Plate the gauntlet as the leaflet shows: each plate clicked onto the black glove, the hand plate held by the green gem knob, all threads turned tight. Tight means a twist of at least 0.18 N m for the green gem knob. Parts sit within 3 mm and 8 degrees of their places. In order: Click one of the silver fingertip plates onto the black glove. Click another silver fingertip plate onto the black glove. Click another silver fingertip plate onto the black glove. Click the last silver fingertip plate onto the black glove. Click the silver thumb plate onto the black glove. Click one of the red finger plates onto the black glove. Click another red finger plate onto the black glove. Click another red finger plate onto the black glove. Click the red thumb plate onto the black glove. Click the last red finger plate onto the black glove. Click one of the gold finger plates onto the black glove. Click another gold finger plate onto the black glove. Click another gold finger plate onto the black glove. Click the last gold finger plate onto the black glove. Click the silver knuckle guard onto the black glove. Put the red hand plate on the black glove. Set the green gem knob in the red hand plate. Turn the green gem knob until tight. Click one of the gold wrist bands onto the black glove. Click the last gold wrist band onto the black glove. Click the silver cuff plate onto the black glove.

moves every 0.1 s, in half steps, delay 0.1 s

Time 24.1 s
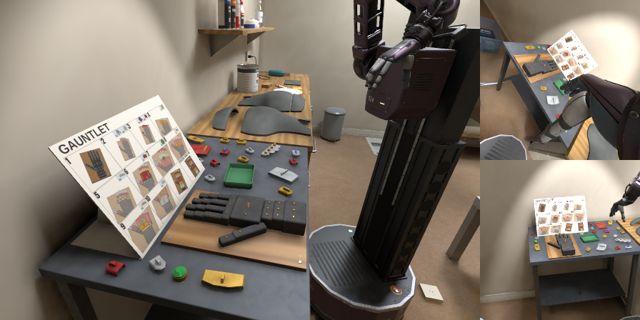C528 R603536430500600500401500483081t513490603i518589604m503590605r489590602l476588586e598466491

hold
R500494500
R500480500e500482500
R500462500e500464500
R500450498e500452500
R500448498e500452502
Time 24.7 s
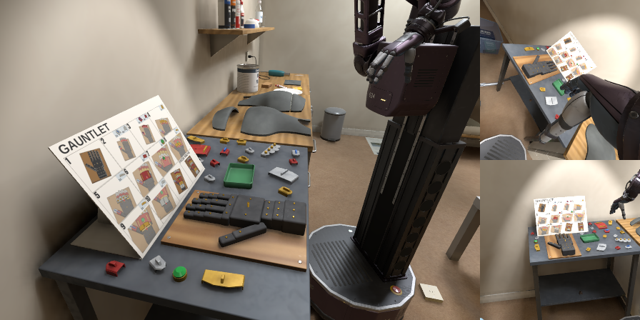C528 R603529431500600500401500483081t513490603i518589604m503590605r489590602l476588586e598460491

R500452498e500454500
R500464500e501456496
R500482500e501472496
hold
hold
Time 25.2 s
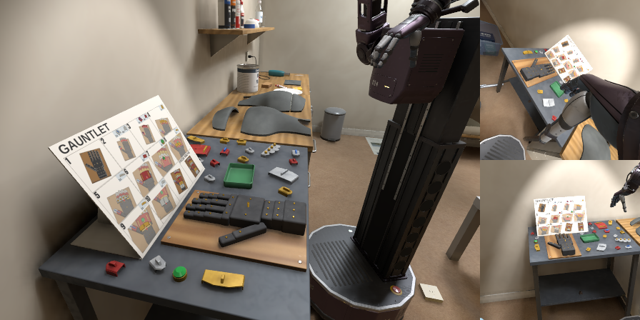C528 R603522430500600500401500483081t513490603i518589604m503590605r489590602l476588586e598452491

hold
hold
B500501500
B503508502
B507522506
B512537510
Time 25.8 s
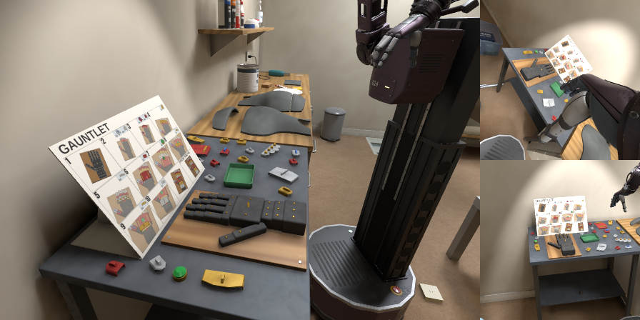C528 R603522430500600500401500483081t513490603i518589604m503590605r489590602l476588586e598452490

B516549513
B518555515
B517554515
B515549513
B512537510
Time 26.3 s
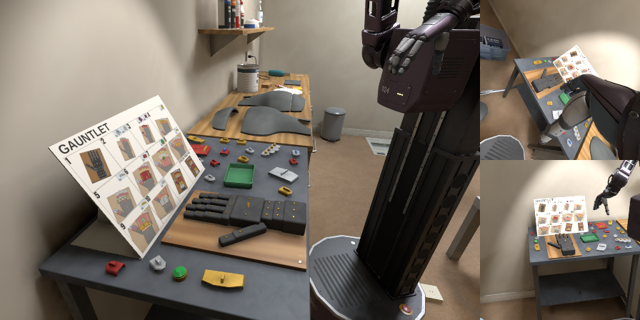C528 R602522399500600500402500478081t513490603i518589604m503590605r489590602l476588586e594452457

B507522506
B504507503
B509500501
B520498502
B532499504
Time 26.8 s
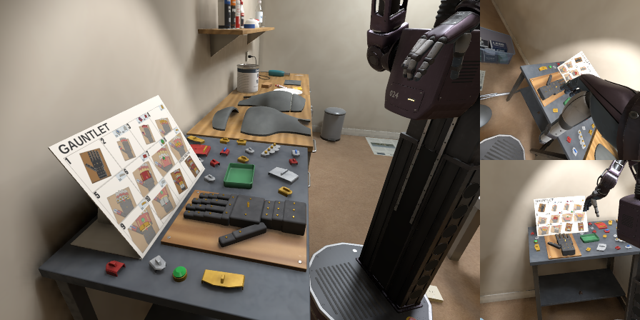C528 R601522391500600500403500476081t513490603i518589604m503590605r489590602l476588586e592452451

B543500505
B553500506
B560499507
B564499508
B567499508
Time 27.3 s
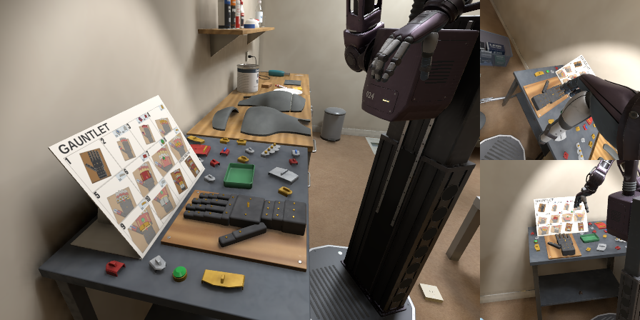C528 R580522385500600500403500475081t513490603i518589604m503590605r489590602l476588586e570452444

B568499508
B568499508
B565500508
B560500508
B553499507
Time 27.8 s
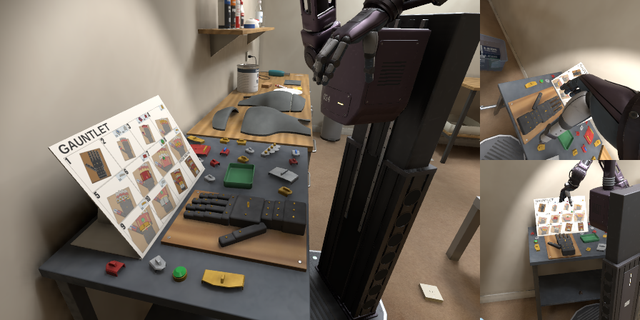C528 R548522375500600500404500472081t513490603i518589604m503590605r489590602l476588586e536452434

B544499505
B533499504
B521500502
hold
hold
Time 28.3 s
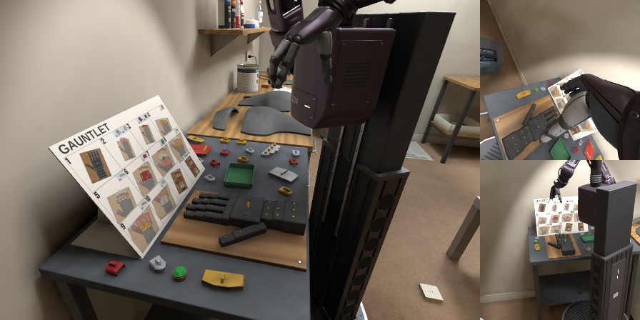C528 R528522368500600500405500470081t513490603i518589604m503590605r489590602l476588586e516452428

hold
hold
hold
hold
Ri499500500m500496500r500499500
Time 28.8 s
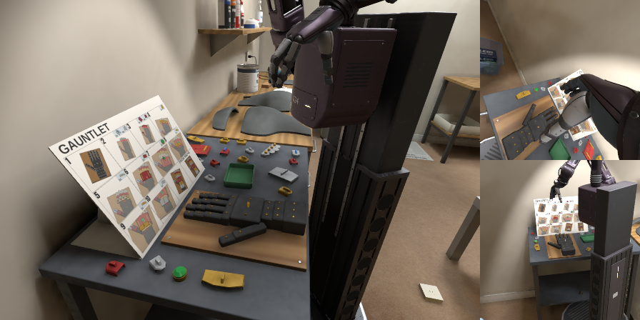C528 R529522369500600500405500470081t513490603i518589604m503590605r489590602l476588586e516452428

Ri498500500m500476497r500485501l500495502
Ri496500500m501455480r500459492l503472506
Ri496500500m501456466r502448467l506450491
Rm501474463r502464457l506453467
Rr502486464l502474462
